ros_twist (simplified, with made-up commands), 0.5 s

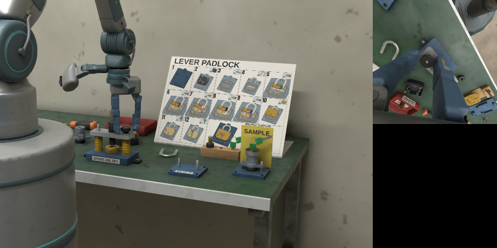R 496 56 101, 0 0 -100, -71 70 0, 35. Base. Camera -743 -943 518, 82 51 -25, 53 -85 1

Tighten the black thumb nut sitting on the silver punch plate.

twist: {linear: {x: -0.003, y: -0.037, z: -0.001}, angular: {x: 0.00, y: 0.01, z: 2.21}}
gripper: {position: 0.035}
cmd_vel: {linear: {x: 0.000, y: 0.000}, angular: {z: 0.000}}
